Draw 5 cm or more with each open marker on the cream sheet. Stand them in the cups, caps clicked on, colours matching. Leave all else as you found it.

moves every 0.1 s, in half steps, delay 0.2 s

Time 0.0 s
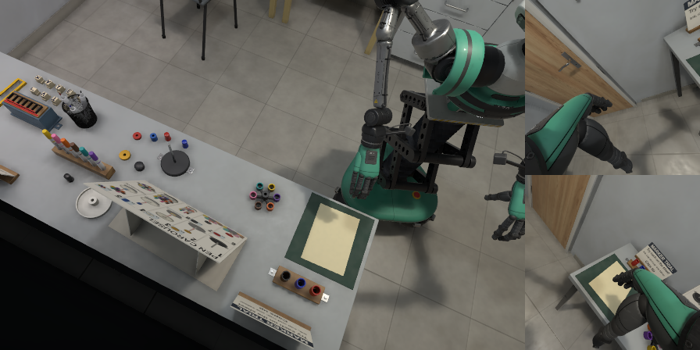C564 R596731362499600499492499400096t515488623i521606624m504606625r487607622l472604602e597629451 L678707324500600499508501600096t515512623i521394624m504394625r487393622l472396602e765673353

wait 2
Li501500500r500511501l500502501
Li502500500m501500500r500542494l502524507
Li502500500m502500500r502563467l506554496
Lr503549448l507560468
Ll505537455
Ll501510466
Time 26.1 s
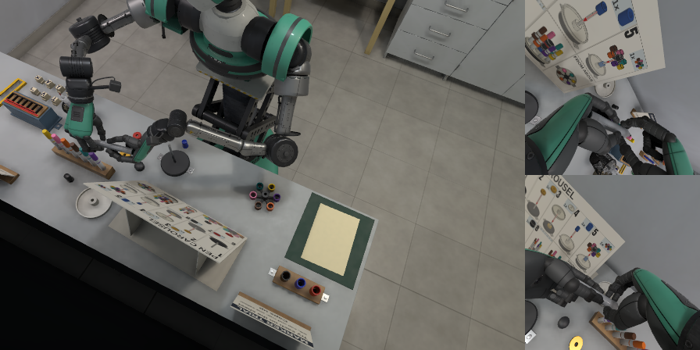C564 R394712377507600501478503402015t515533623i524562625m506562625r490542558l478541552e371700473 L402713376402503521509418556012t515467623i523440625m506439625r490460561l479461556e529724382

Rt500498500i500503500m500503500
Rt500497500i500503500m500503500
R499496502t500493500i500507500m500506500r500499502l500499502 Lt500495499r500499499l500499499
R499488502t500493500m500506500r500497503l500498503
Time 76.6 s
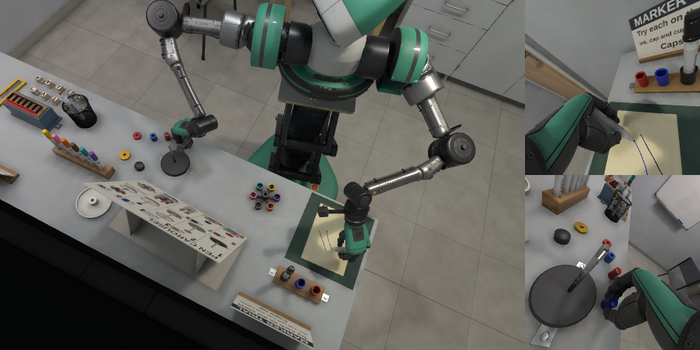C564 R445762409500600500418500557013t515532624i524559625m507560625r490540559l479540553e439673462 L578748309495600500476499597012t514467624i523440625m506441625r490458557l478459552e653697370

Lt502493499m499504498
Rr500501499l500501499
R500496500 L500496500
R500488500 L500490500
R500470500 L501478498
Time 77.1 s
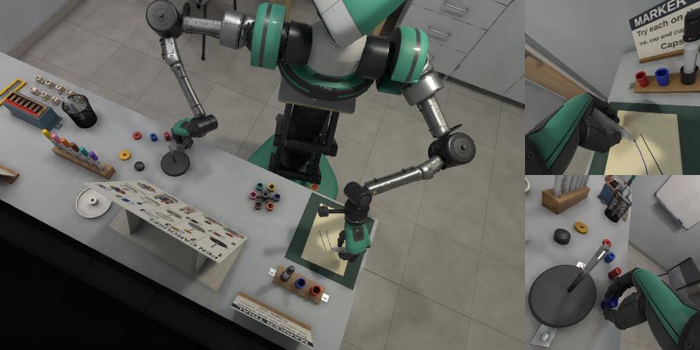C564 R445762409500600500418500557013t515532624i524559625m507560625r490541558l478541553e439673462 L579748309495600500476499597012t515467625i523440625m506441625r490458557l478459552e653697371

R500450500 L501462498e502482494
R503436497498500499500 L497452501501500503500e502480494
R505430493497498497500 L494450504504498506500e500480494
R514432480493490491500 L485456507508494514500t500494498i500502499m501502499
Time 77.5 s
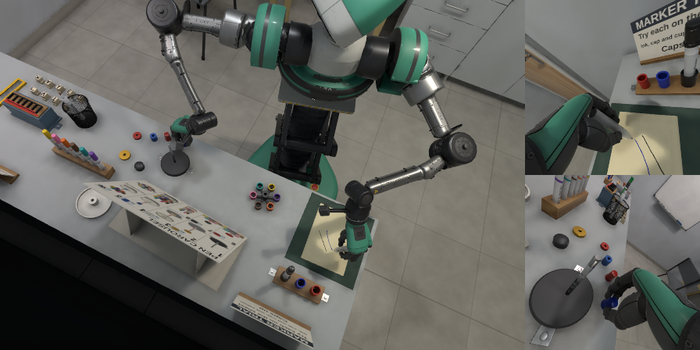C564 R445756409500600500418500557013t515532624i524559625m507560625r490542557l478541552e440670464 L579744309495600500476499597012t516467625i523439625m506441625r490458557l478459552e653695370

R528442461486482486500 L474462513514490525500t500495498
R539452442480476480500 L460470521523486534500r500500501
R547460432478472474500 L454476525529484543500t500494498m500503499
R551464427476468472500 L449480528529482547500t500493498
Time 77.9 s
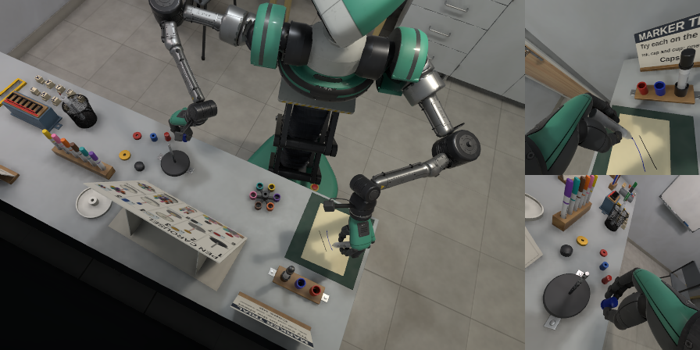C564 R448744406504600496415505553013t515532624i524559625m507560625r490542557l478541552e441666468 L576736310488599503473494596012t516467625i524439625m506441625r490458557l478459552e653693369

R552466424475468471500 L446480529528482549500r500500499
R552466424472468472500 L446480531529482547500i499503500
R552466424473468470500 L447480531531482548500e503520510
R552466424473466470500 L447482531531482548500
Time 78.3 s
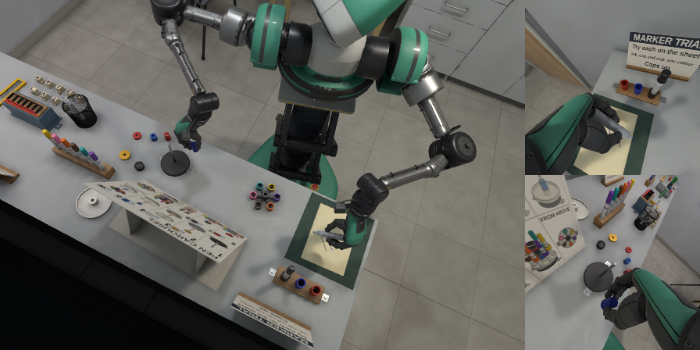C564 R460735390526595483409530529013t515532624i524559625m507560625r490542557l478541552e441666468 L564730317454587520469463588012t515467624i524439625m507441625r490458558l478459553e653696370

R552464424473468470500 L447482531530480550500
R552460426472468472500 L445484533528482549500
R548454429472468472500 L446482531528482549500
R547450432475468471500 L446480531529482547500
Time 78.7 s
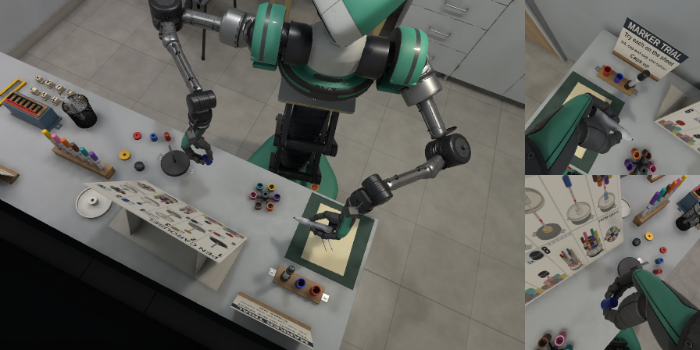C564 R471728374549584475414551501013t515532624i524559625m507560625r490542557l478541552e440668465 L552726324426561528475436573012t515467624i523439626m507441625r490458558l478459552e653702372

R549446433475468471500 L446478531531482548500
R549442433473468470500 L446476531531482548500
R549444433473468470500 L446474529530480550500
R546444434475468471500 L446472529529482547500e491542524
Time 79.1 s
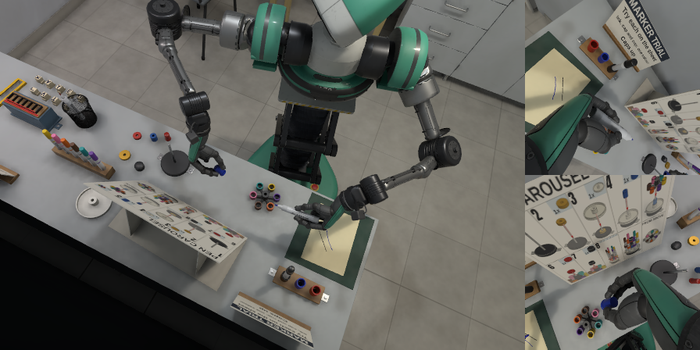C564 R482717360570567475428564473013t515532624i524559625m507560625r490542557l478541552e439672460 L540720330407526526492417556012t515467624i523439626m507441625r490458558l478459552e652710376

R546446436476470474500 L449472528528482545500
R540456447479474477500 L457476524522486538500
R529468462483482483500t502506498r500501500e502512467 L468482518515488527500
R517480479489490489500e501500479 L481490510511494517500
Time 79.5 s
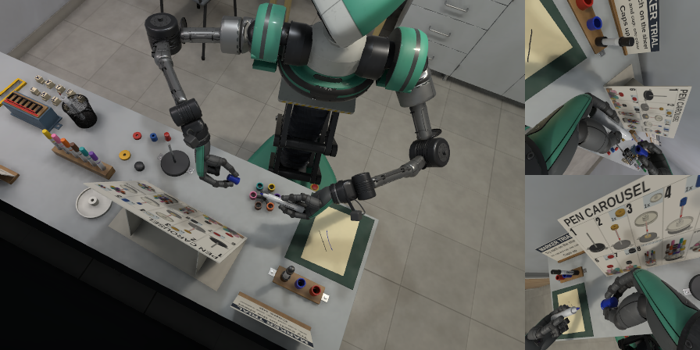C564 R492705347586548482450569447013t515532624i524559625m507560625r490542557l478541552e439677449 L529713335402489516516409538012t515467624i523439626m507441625r490458558l478459552e650719381

Re501498492
R503498499 L499500502501500503500
R500500500
hold
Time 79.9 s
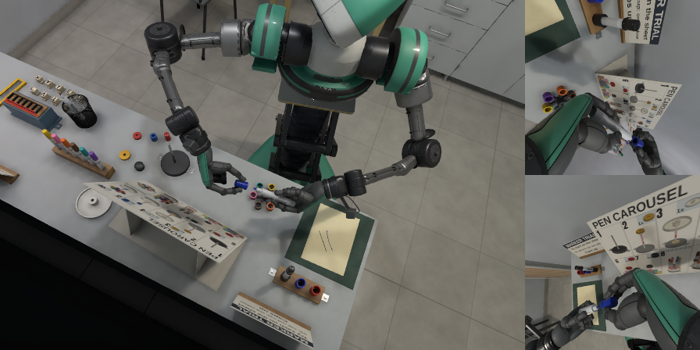C564 R497700341591539487462568437013t516532624i524560625m507560625r490542557l478541552e439679444 L524711337404475509527409531012t515467624i523439626m507441625r490458558l478459552e647723384

hold
hold
R502498501499502502500t500510498i499495499m499494498
R506498500500502504500t501516495i498492498m499491496
R513498501501504509500t501517494i498492497r499500499
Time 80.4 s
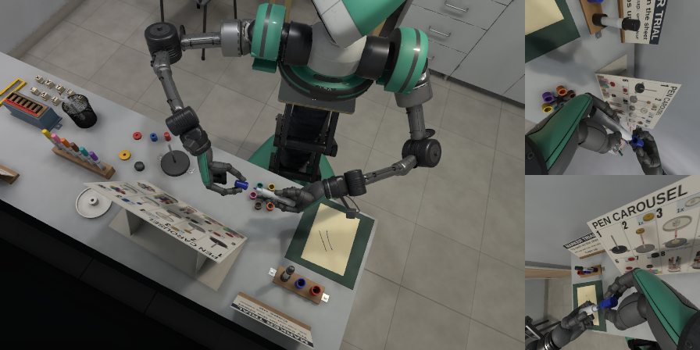C564 R497700341591539487462568437013t516532624i524560625m507560625r490542557l478541552e439679444 L524710337404474509527409531012t515467624i523439626m507441625r490458558l478459552e647723384

R519500501499506513500t501517494i498491497m500490496l500500499
R522502500499508513500m500491496r500501499
R523502500498506510500t500516495
R524504498500504506500
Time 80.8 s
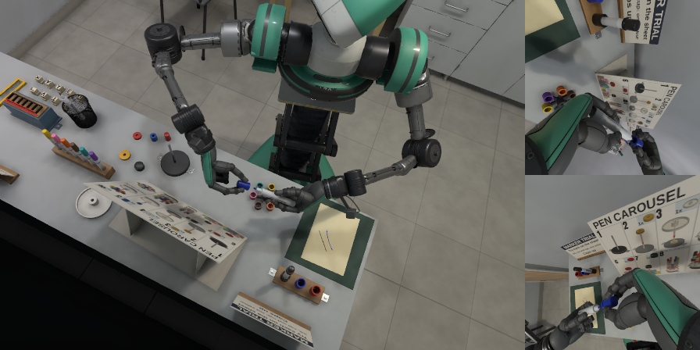C564 R499700341588544484456566439011t516534624i524559625m506559625r490542557l478541552e439679443 L524710337404475509527409531012t515467624i523439626m507441625r490458558l478459552e647723384

R525508497499502504500
R526512495499500502500t501514496i499493498m500492497
R526512493502496501500t501513496i499494498
R523512491503494497500t500512496
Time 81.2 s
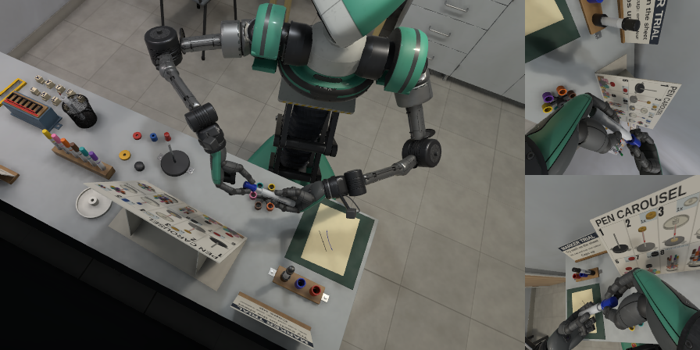C564 R503701341585548481451563440011t515533624i524558625m506559625r490543556l478541551e439680441 L524710337404475509527409531012t515467624i523439626m507441625r490458558l478459552e647723384

R519510490503490497500t500511497i498495498m499493497
R520512493503490497500t500509498i499496499m499494498
R522510493
R519510496503498499500t501510497m500494497 Lt500495499i500504498
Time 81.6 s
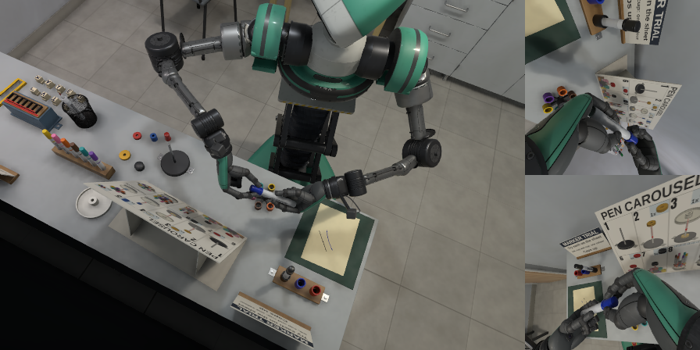C564 R508704339586548485454564439011t515533624i524558625m506560626r490543556l478541551e440682437 L525711337404475509527409531011t515466624i523439626m507441625r490458558l478459552e648723384

R515506499t501509497m500494497
Rt501507498i499497499m500495498
Rm500494498
Rt502511497i498495498m500492497
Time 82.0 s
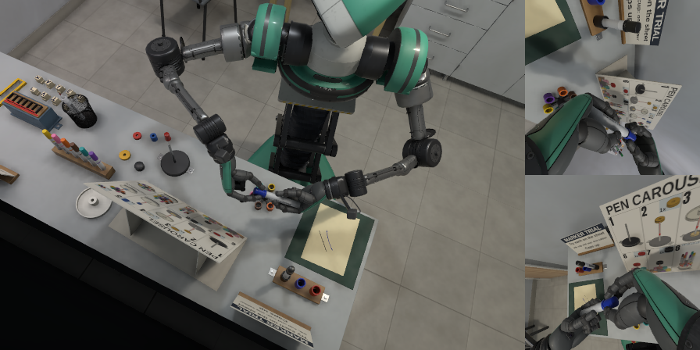C564 R510705338587548488456565438011t514533624i524558626m506560625r490543556l478541551e441683434 L525711337404475509527409531011t515466624i524439625m507441625r490458558l478459552e648723384

Rt502513496i498494498
hold
Rt502514496m499491497 L492494503t501490497i499506498m499504498
Ri499493498 L490494503t502484495i498509497m499507497
